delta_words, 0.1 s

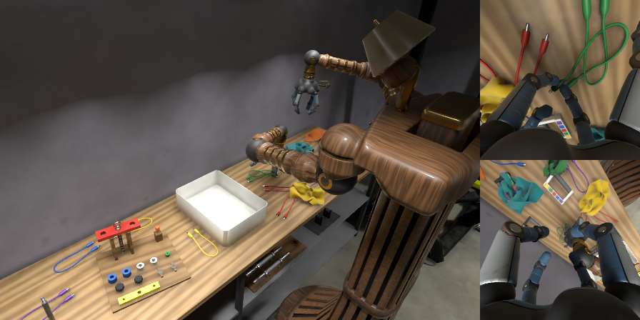R 394 725 1679, 0 100 0, -72 0 -70, 65, tips 0 -42 179, 42 0 179, 0 42 179, -42 0 179. L 267 1107 1591, 0 100 0, -94 0 33, 162, tips 0 147 155, 15 0 179, 0 -34 132, -12 0 177. Base. Camera 1170, 3 54 84, 100 -5 0

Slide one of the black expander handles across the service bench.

R tipaway 0 open 1t500500500i500500500m500500500r500500500 L left 12 up 6 near 5 cw 1 open 1t500501499i485500491m500500500r515500491 B500500500
